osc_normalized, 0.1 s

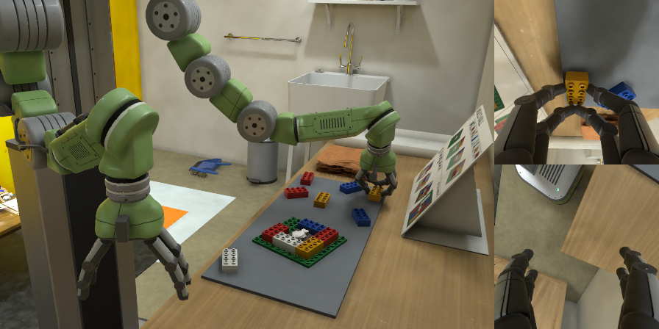R 431 -281 927, 0 0 -100, 82 57 0, 126, tips 18 -74 147, 18 74 147, -18 74 147, -18 -74 147. L 548 513 845, -8 44 -89, -98 -17 0, 26, tips 18 20 146, 18 -22 146, -18 -7 145, -18 3 144. Base. Camera 880 -659 1333, -52 78 -35, 83 56 2

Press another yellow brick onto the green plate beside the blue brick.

[0.000, 0.000, 0.000, 0.000, 0.000, 0.000, -1.00, 0.000, 0.000, 0.000, 0.000, 0.000, 0.000, 0.000, 0.000, 0.000, 0.000, 0.000, 0.000, -0.019, -0.059, 0.061, 0.000, 0.000, -0.021, 0.83, 0.000, 0.000, 0.000, 0.000, 0.009, -0.003, 0.000, 0.010, -0.006, 0.000, -0.006, -0.006, 0.000, 0.000, 0.000]
